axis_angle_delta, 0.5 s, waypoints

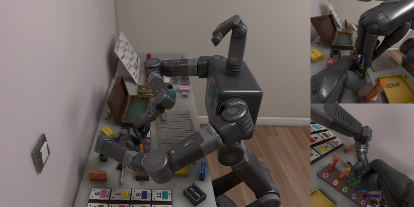R 381 43 146, 0 1 -100, 99 11 0, 0, tips 7 39 124, 23 54 125, 7 45 72, -10 40 64, -21 40 58. L 385 44 71, -74 -1 -67, -2 100 0, 3, tips 15 -35 123, 16 -60 125, 7 -45 63, -10 -43 56, -22 -42 51. Base. Camera 310 999 980, 1 -83 -56, -100 -2 2

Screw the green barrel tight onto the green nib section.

right position: 0.0 0.0 0.0; rotation: -0.99 -0.07 -0.10 0.1; thumb: 1.0 0.3 -0.3; index: -0.5 -0.2 -0.2; middle: 0.0 0.0 -0.1; little: 0.0 0.0 0.0
left position: 0.0 0.0 0.0; gripper: 0.0; thumb: 0.1 -0.9 -0.3; index: 0.2 1.0 -0.3; middle: 0.0 0.0 0.0; ring: 0.0 0.1 0.0; little: 0.1 0.1 0.1
